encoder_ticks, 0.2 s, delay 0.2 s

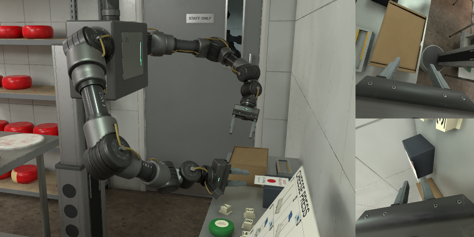R joints 29 37 -81 92 31 -10 -38, 575 -136 90, 84 52 -18, -21 0 -98, 30. L joints 86 38 -112 84 -46 28 -127, 539 208 150, -14 -53 -83, -99 1 16, 73. Torso joints 891. Base. Camera 623 -1281 571, -23 94 -24, 97 24 0
2383,2469,1129,3097,2403,1935,1612,30,3029,2479,772,3002,1519,2363,602,73,891,0,0,2048

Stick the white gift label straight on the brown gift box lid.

2397,2444,1134,3063,2387,1936,1621,30,3029,2478,772,3000,1520,2365,601,73,891,0,0,2048
